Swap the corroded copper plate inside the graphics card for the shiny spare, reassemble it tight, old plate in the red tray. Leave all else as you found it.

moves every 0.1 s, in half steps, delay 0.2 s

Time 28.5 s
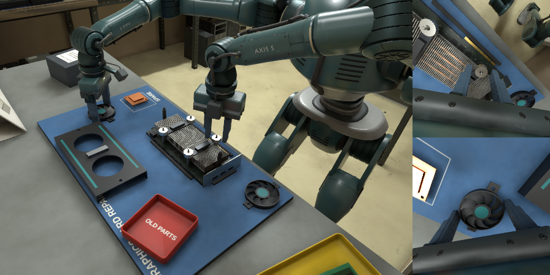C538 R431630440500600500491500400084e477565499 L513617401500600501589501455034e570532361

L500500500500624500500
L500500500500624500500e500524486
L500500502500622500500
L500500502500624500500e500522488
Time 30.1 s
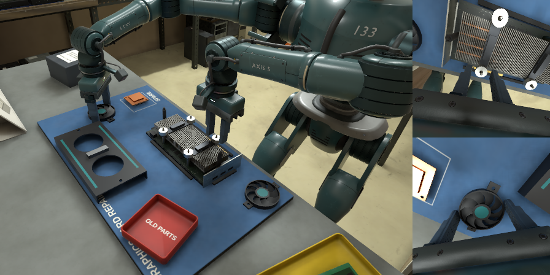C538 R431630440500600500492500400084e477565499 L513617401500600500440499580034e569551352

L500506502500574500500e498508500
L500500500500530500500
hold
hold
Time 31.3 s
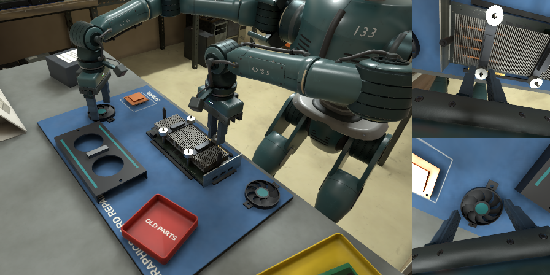C538 R431626440500600500487499401078e477564499 L513618401500600501430499571022e569552352

R536472474502610500467e500486498 L500500500500376500500
R542476470502618500500e500492498 L500500500500376500500
R546480468500620498500e498492492 L500500500500376500500
R546484468500620498500e500490496 L500500500498378500500
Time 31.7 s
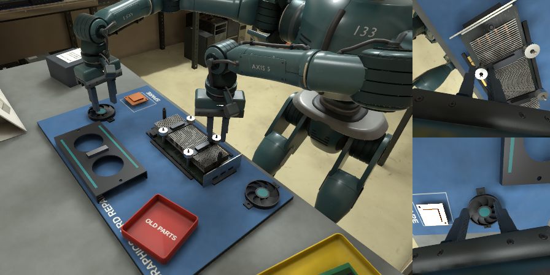C538 R437620436499600500428500431042e477561499 L513618401500600501401500489022e569548353

R548484466500622500500 L500500500498376500500
R548486466502622500500 L500500500500376500500e500476510
R548488466502622498500 L500500500500376500500
R546488468500620498500 L500500500500376500500
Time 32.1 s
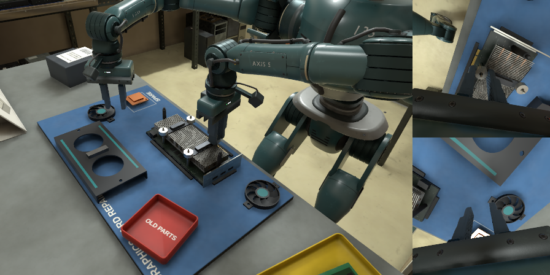C538 R446617429499600500401500511031e477559498 L513618401500600501446501416022e569545354

R546486468500620500500 L500500500500376500500e500478512
R542486470502620500500 L500498500498378500500
R536490474502618500500e498486482 L500498498498378500500e500472518
R526492482500604500500 L500498498500376500500
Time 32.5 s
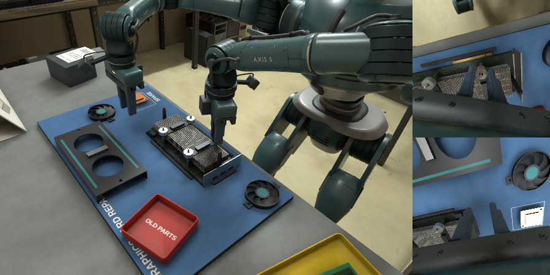C538 R455614423500600500436500577031e476558495 L513618402500600501522501402022e569540356

R516494488500582500500 L500498498500374500500e500470522
R506498494500546498500 L500498498500376500500
L500498498500386500500e500470526
R500500500 L500498498498428500500
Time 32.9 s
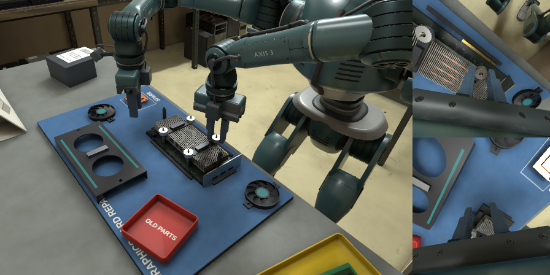C538 R461612418500600500509500600031e476556492 L513618402499600501594501467022e570534360

R500500502500500500500 L500498498498472500510
L500498498500496500505
R500500500 L500498498500500500500
hold
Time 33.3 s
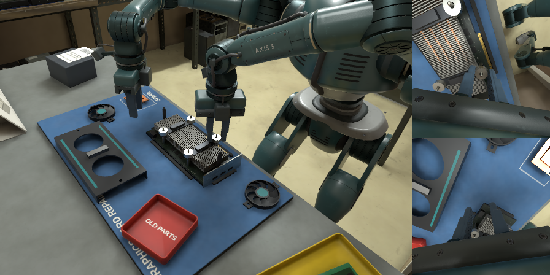C538 R461612418500600500512500599031e475556492 L513618402499600501600501510023e570530363

L498500498498508500508
L498496500500550500500
L494492500500596502500e500520480
L494492500500620500500e500524478
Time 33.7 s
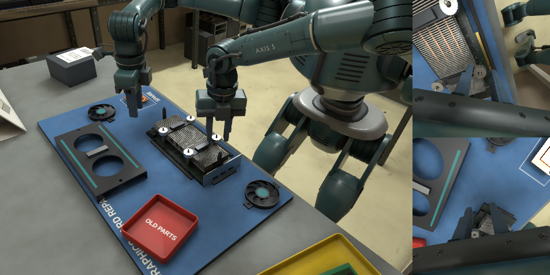C538 R461612418500600500512500599031e475556492 L514618401500600500600500505033e570530363

L500492500500624500500e500524480
L502494500500624500500e500526480
L500498500500624500500
L500502502500622500500e498526486
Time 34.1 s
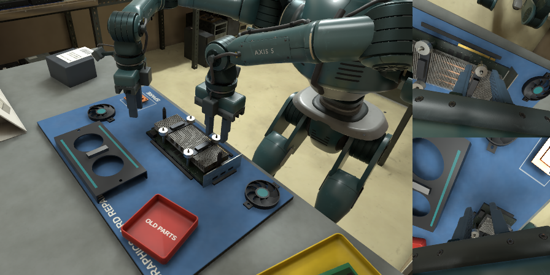C538 R461612418500600500512500599031e475556492 L513616401499600501569501427035e570535359

L500502500500624500500
L500500500500624500500e500520490
L500500500500624500500
L500500502500624500500
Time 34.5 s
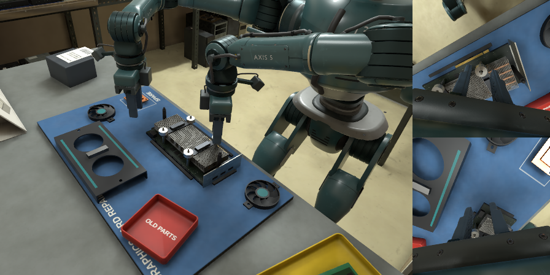C538 R461612418500600500512500599031e475556492 L513616401499600501486501401035e570541355

L500500500500624500500e498522492
L500500500500624500500
L500500500500622500500e500516494
L500502500500624500500
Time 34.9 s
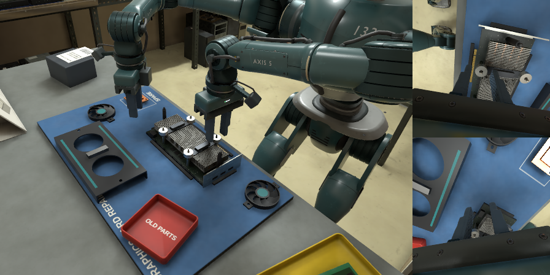C538 R461612418500600500512500599031e475556492 L513616401499600501414500449035e569546353

L500500500500622500500e500512496
L500500500500622500500
L500500500500622500500
L500504500500624500500e498514498
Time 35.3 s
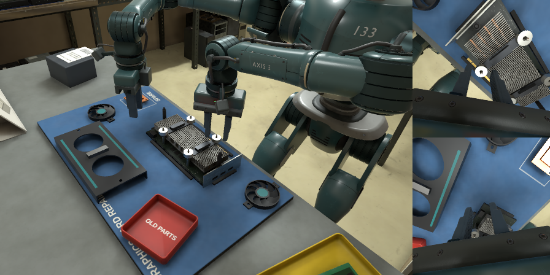C538 R461612418500600500512500599031e475556492 L513616401500600501406499535035e569549352

L500508500500624500500
L500510502500626500500
L500510500500616500466e500512498
L500504500500574500500e502502498
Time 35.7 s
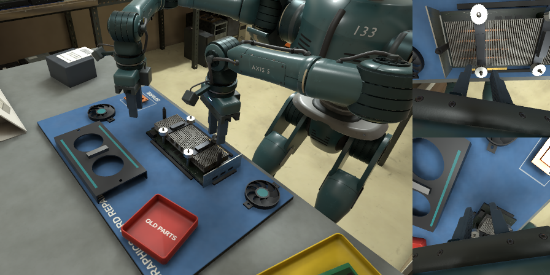C538 R461612418500600500512500599031e475556492 L513617401500600501469499595035e569552351

L500502500
hold
L500500502500492500500
L500500502500450500500
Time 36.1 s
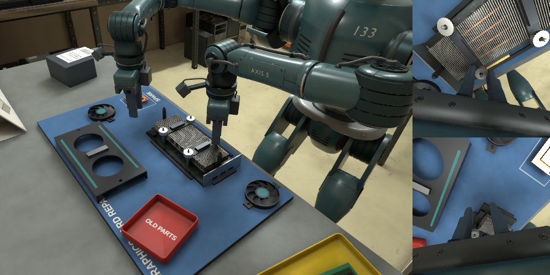C538 R461612418500600500512500599031e475556492 L513618401500600500513500599022e569554351

L500500502500404500500e502492500
L500500502500382500500
L500500500500378500500e502484502
L500500500500378500500
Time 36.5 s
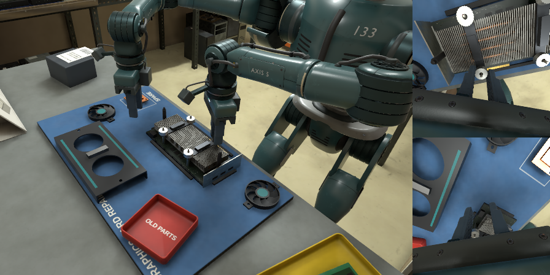C538 R461612418500600500512500599031e475556492 L513618401500600500478500598022e569554351

L500500500500376500500
L500500500500376500500e500484504
L500500500500376500500
L500500500498376500500
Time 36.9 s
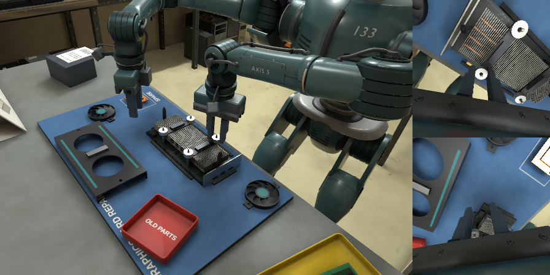C538 R461612418500600500512500599031e475556492 L513618401500600501406500534022e569551352

L500498500498376500500e502478506
L500498500500376500500
L500498500500374500500
L500498500500376500500e500478510
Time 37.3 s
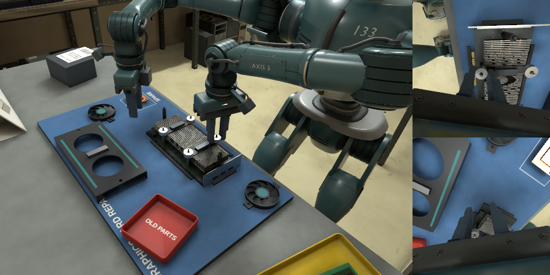C538 R461612418500600500512500599031e475556492 L513618401500600501414500448022e569548353

L500498500500378500500
L500498500498376500500
L500498500498376500500e500476512
L500498500500376500500
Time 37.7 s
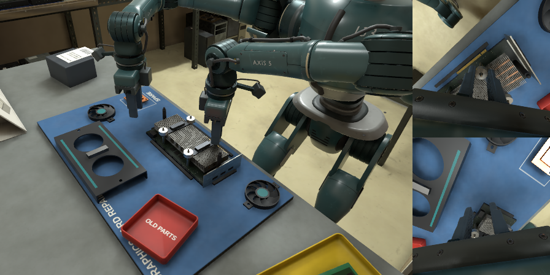C538 R461612418500600500512500599031e475556492 L513618401500600501477501403022e569544354

L500498500500376500500e500470516
L500498500500376500500
L500498500500378500500e500470520
L500498498500376500500
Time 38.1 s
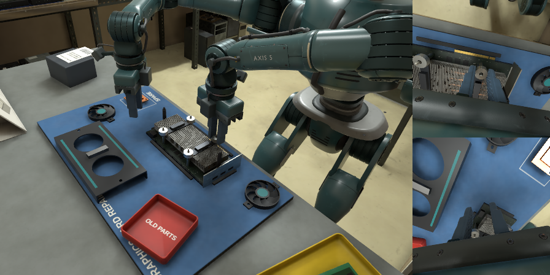C538 R461612418500600500512500599031e475556492 L513618402500600501570501429022e569539357

L500498498498382500500
L500498498498426500500
L500498498500472500500e500490510
hold
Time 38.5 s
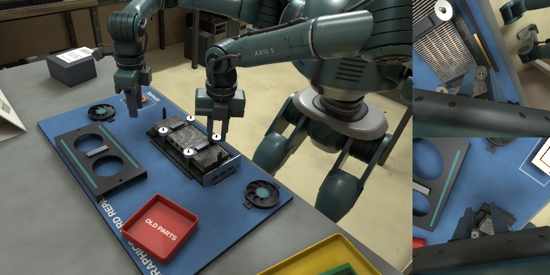C538 R461612418500600500512500599031e475556492 L513618402499600501600501498022e570533361

hold
L500498498500502500510
L500498498500502500505
hold
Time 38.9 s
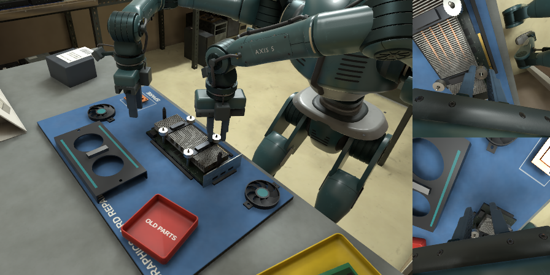C538 R461612418500600500512500599031e475556492 L513618402499600501599501510022e570532362

L496500500500500500500
L498500500500508500508
L498496500500550500500
L498494500500596500500e500520482
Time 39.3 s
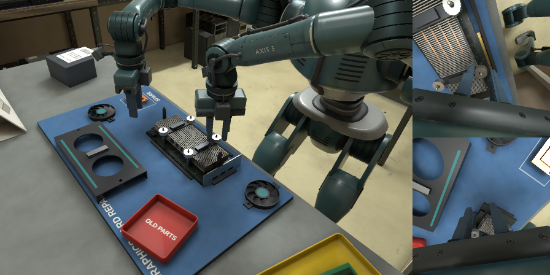C538 R461612418500600500512500599031e475556492 L513618401500600501600500510027e570532362

L494492500500620502500
L500492502500624500500e500524482
L502494500500624500500e500522484
L500498500500626500500
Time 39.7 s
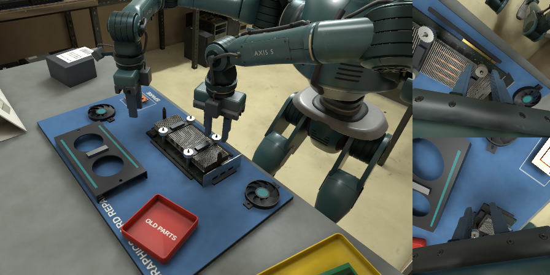C538 R461612418500600500512500599031e475556492 L512616401499600501584501446034e570535358

L500502502500622500500e498526488
L500502500500624500500
L500500500500624500500e500520490
L500500500500624500500
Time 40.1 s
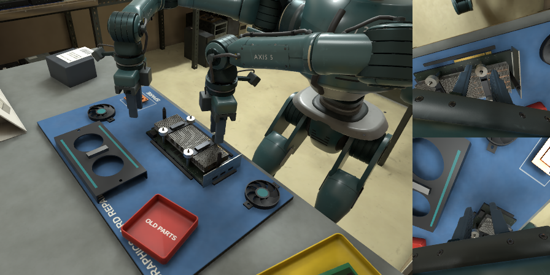C538 R461613418500600500512500599031e475556492 L513616402499600501509501400034e570541355

L500500502500624500500e498518494
L500500502500624500500
L500500500500624500500
L500500500500622500500e500518494
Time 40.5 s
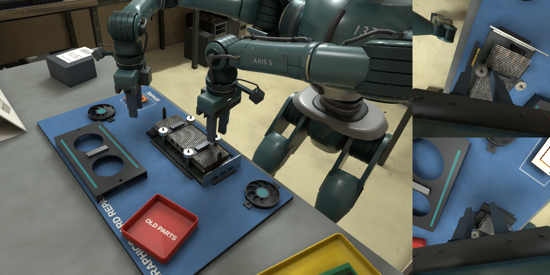C538 R461612418500600500512500599031e475556492 L513616401500600501436500423034e570545353

L500500500500624500500
L500500500500624500500e500508498
L500500500500624500500
L500500500500622500500
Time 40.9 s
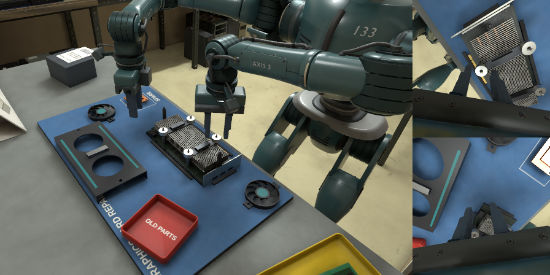C538 R461612418500600500512500599031e475556492 L513616402500600501400499503034e569549352

L500504500500622500500e500514496
L500508500500624500500
L500510500500624500500
L500510500500616500466e500512498
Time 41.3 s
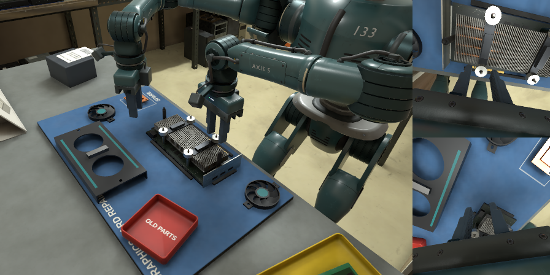C538 R461612418500600500512500599031e475556492 L513616401500600501449499586034e569552351

L500506500500572500500
L500502502500528500500
hold
L500500502500492500500
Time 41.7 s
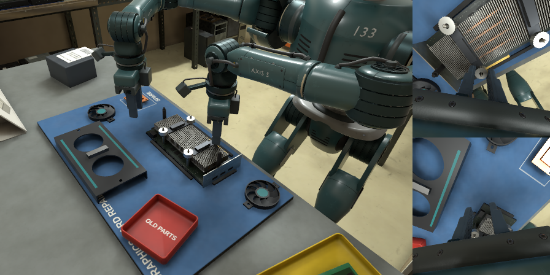C538 R461612418500600500512500599031e475556492 L513618401500600500513500599022e569555351

L500500502500450500500
L500500502500404500500
L500500502500378500500e500488502
L500500502500376502500
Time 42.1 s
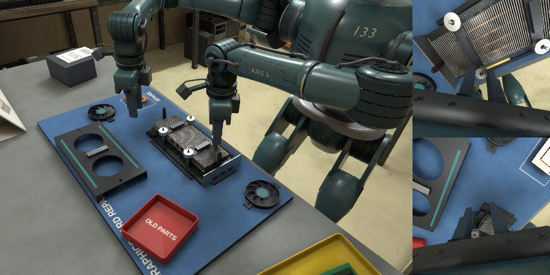C538 R461612418500600500512500599031e475556492 L513618401500600500490500599022e569555351

L500500502500376502500e502482502
L500500502500376500500
L500500500500378500500
L500500500500376500500e500486504
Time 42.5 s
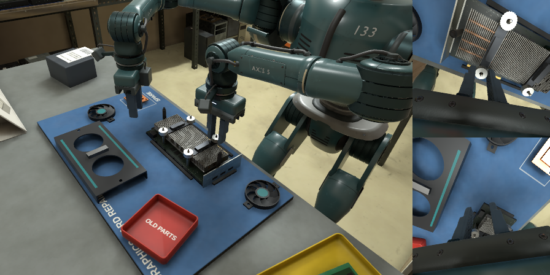C538 R461613418500600500512500599031e475556492 L513618401499600500416499554022e569552351

L500500500500378500500
L500500500500376500500e502482504
L500500500500376500500
L500500500500374500500e502480506
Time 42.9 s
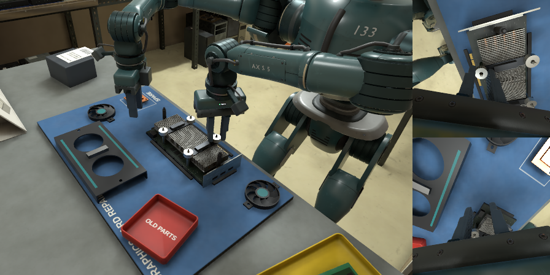C538 R461612418500600500512500599031e475556492 L513618401500600500405500469022e569549352

L500500500500378500500
L500500500500376500500
L500500500500374500500e502476508
L500498500500376500500
